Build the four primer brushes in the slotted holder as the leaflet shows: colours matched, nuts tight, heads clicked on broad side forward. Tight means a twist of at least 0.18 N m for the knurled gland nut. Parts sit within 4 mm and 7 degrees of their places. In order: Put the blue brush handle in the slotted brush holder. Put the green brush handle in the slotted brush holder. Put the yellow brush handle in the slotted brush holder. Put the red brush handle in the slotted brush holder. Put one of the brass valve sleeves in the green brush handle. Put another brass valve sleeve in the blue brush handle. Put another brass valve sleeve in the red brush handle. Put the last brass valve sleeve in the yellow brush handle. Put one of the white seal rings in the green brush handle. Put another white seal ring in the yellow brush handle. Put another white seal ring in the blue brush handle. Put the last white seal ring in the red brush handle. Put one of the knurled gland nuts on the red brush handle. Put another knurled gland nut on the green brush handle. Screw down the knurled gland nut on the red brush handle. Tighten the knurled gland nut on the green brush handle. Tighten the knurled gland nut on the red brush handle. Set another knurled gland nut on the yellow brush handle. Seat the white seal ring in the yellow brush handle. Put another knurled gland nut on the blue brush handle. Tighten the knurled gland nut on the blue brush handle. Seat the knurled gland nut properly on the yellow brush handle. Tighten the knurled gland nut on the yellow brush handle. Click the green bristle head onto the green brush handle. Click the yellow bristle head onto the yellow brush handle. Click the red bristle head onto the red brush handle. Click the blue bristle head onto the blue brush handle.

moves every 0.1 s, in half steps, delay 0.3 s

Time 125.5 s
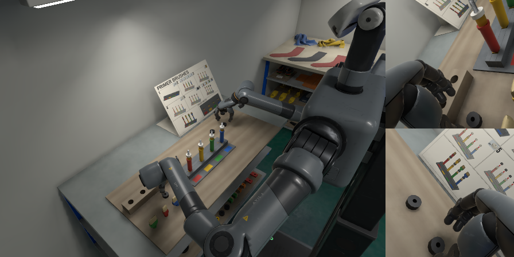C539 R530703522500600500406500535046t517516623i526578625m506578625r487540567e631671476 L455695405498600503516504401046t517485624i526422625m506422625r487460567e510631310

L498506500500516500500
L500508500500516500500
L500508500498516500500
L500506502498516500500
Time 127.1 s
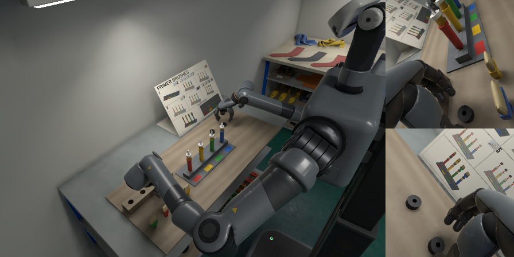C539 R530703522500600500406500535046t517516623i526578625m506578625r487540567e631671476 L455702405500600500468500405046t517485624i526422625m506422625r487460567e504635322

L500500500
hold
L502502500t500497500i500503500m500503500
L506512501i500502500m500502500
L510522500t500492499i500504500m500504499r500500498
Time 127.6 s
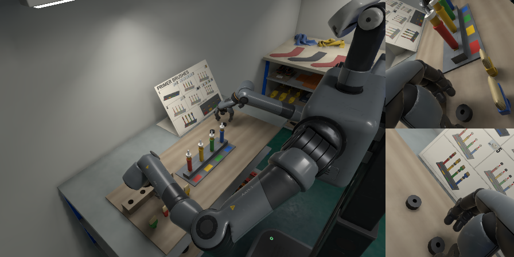C539 R530703522500600500406500535046t517516623i526578625m506578625r487540567e631671476 L455703405500600500464500407046t517485624i526422625m506422625r487460567e504636323

L508526500t500499500i500501500m500501500r500500501
L504524499t500495499i500503499m500503499r500500499
L502520500t500499500i500502500m500501500r500500501
L500516500t500496500i500505500m500504500
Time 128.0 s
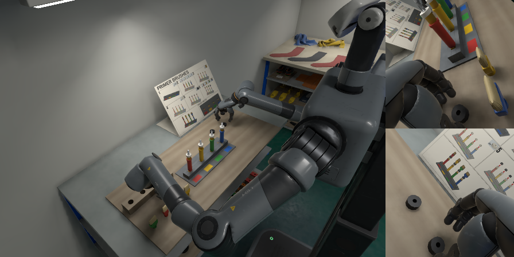C539 R530703522500600500406500535046t517516623i526578625m506578625r487540567e631671476 L456706405500600500465500406038t517479623i526425625m506425624r487460566e504637323

L500508500t500497500
Lt500496500i500505500m500504500
Lt500496500i500505500m500504500
Lt500496500i500505500m500504500
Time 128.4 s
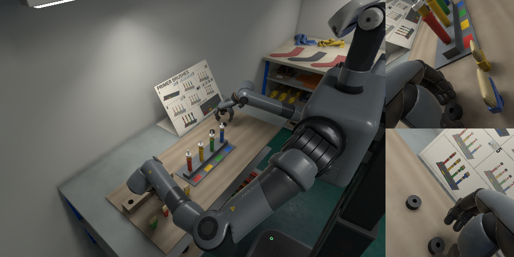C539 R530703522500600500406500535046t517516623i526578625m506578625r487540567e631671476 L456710405500600500465500407032t517477624i526429625m506428624r487460567e505639324

Lt500496500i500505500m500504500
L500498500t500496500i500505500m500504500
L500488500t500496500i500505500m500504500
L502470502500496500500t500499500i500501500m500499500
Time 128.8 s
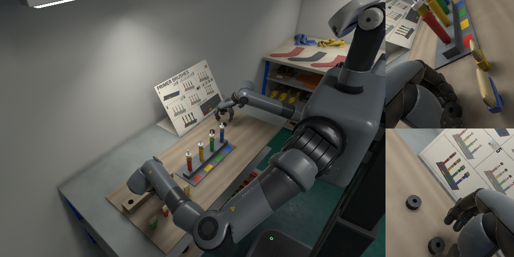C539 R530703522500600500406500535046t517516623i526578625m506578625r487540567e631671476 L457710405500600500465500407023t517473624i525435625m506433624r487460567e505639324

L510446510500484500500t501494498i500502499m500501499r500500499
L519430518500474500500t501489497i500504498m500503498r500500497
L524424523500470498500t501486496i499507498m500506498
L527428528500466498500t501488497r500500497
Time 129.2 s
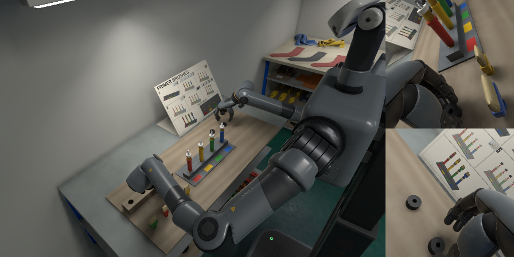C539 R530703522500600500406500535046t517516623i526578625m506578625r487540567e631671476 L457703406500600500470500405021t517473624i525436625m506434624r487460567e505636321

L528432532500464500500r500500497
L531438531500464500500m500506498r500500497e502470480
L531442531500464498500r500500497e501476486
L530444532500464498500r500500497e499486494
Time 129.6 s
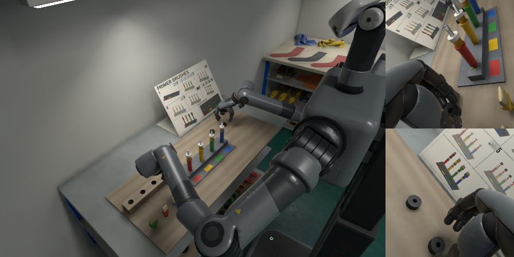C539 R530703522500600500406500535046t517516623i526578625m506578625r487540567e631671476 L463688412500600500494500400019t517471623i525437625m506434624r487460563e506630314

L533444537500464500500e496492501
L539446540500464500500r500499497e494502509
L546452546500464500500
L551460551500466500500
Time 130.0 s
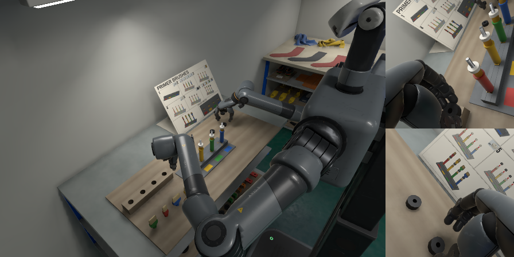C539 R530703522500600500406500535046t517516623i526578625m506578625r487540567e631671476 L470675420500600500521500402019t517471623i525437625m506435624r487460559e506626313

L550476549500472500500r500499499
L541490541500480500500
L524498523
L509500508
